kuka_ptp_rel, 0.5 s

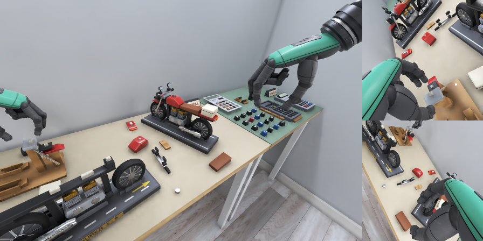R joints 130 80 -81 104 120 -87 -23, 467 -300 291, 0 1 -100, 57 82 0, 42, tips 15 18 124, 24 75 125, 6 75 125, -10 40 66, -21 39 59. L joints 109 52 -83 68 117 -78 -53, 633 278 150, -1 1 -100, -38 93 1, 43, tips 15 -18 124, 24 -76 125, 6 -76 126, -10 -40 66, -22 -39 60. Torso joints 133. Base. Camera 216 -24 427, 81 -24 -54, -24 -97 7

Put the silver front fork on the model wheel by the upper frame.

R: GRIP(41.9)
L: PTP_REL {A1 -2.87, A2 1.07, A3 0.07, A4 2.07, A5 -1.12, A6 3.31, A7 -1.09}
L: GRIP(43.3)
